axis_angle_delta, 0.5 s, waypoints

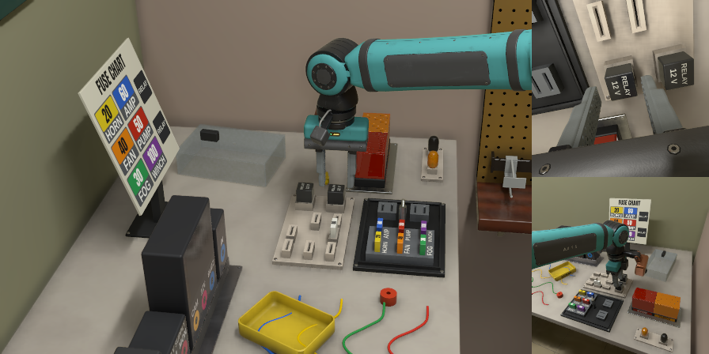R 637 -155 72, 0 0 -100, 99 12 0, 42. Base. Camera 334 1137 864, 28 -81 -51, -95 -30 -4

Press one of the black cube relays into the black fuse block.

position: 0.1 -0.2 -1.9; rotation: -0.90 -0.41 -0.14 0.2
base: 0.0 0.0 0.0
